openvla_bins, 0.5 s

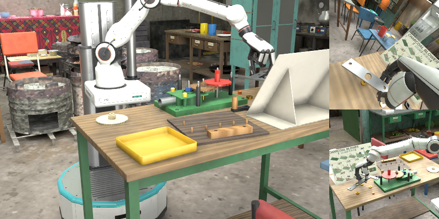R 449 -170 1732, -2 96 29, 80 19 -56, 34, tips 21 38 176, 33 93 178, 8 93 178, -14 61 80, -31 59 72. Base. Camera 440, -1 -96 -29

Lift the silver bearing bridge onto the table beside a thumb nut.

147 186 146 128 111 123 36 128 128 128 128 128 128 128 128 128 128 128 128 128 128 128 128 128 128
